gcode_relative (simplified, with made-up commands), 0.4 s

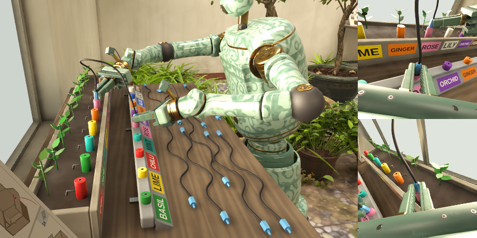R 729 169 121, 58 72 -38, 78 -63 0, 12. L 605 286 67, 82 -47 -33, -50 -87 -1, 13. Base. Camera 647 1224 437, -17 -91 -37, -98 18 1

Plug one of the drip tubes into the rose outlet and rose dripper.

T1 G91 G1 X-0.6 Y-0.1 Z-3.6 A-5.1 B4.5 C-0.7 S0.0
T2 G91 G1 X0.0 Y0.0 Z0.0 A0.0 B0.0 C0.0 S0.3
